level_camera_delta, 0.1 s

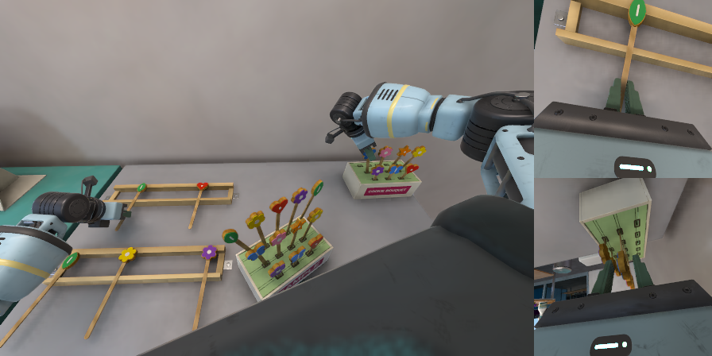R 354 402 548, 62 78 6, -6 -3 100, 34. L -480 538 390, -2 85 52, 100 1 3, 9. Base. Head -21 43. Camera 574, 0 69 73, 100 0 0

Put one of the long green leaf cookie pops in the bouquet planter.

R495494500 L500495499500500500499 B500500500
